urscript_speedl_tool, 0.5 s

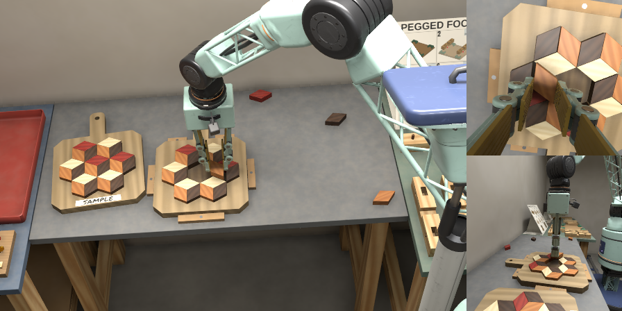R -135 1411 1196, 0 100 0, -100 0 -3, 33. Base. Camera 2285, -5 76 65, 100 6 0

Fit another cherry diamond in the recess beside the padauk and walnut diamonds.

speedl(in_tool([-0.012, 0.008, 0.008, 0.32, 0.18, 0.00]), a=5)
rq_move(220)
set_base([0.000, 0.000, 0.000])
